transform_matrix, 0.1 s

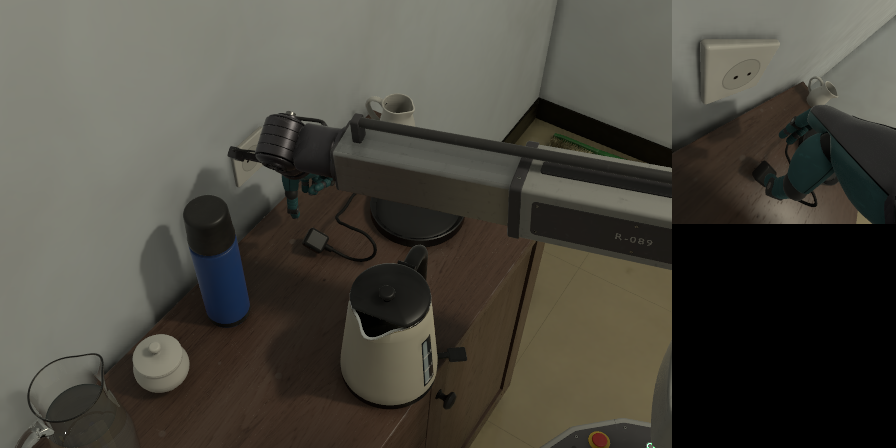R 780 80 919, -5 13 -99, 28 -95 -14, 56, tips 15 12 122, 24 83 123, 7 83 123, -9 32 78, -18 32 70. Camera 137 808 1959, 41 -52 -75, -81 -58 -4
matrix: 0.959 0.278 -0.047 0.780 0.282 -0.950 0.130 0.080 -0.008 -0.138 -0.990 0.919; gripper: 0.056; thumb: 0.015 0.012 0.122; index: 0.024 0.083 0.123; middle: 0.007 0.083 0.123; ring: -0.009 0.032 0.078; little: -0.018 0.032 0.070

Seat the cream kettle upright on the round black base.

matrix: 0.959 0.278 -0.047 0.780 0.282 -0.950 0.130 0.079 -0.008 -0.138 -0.990 0.919; thumb: 0.031 0.021 0.122; index: 0.024 0.093 0.121; middle: 0.007 0.089 0.123; ring: -0.009 0.032 0.080; little: -0.018 0.033 0.071
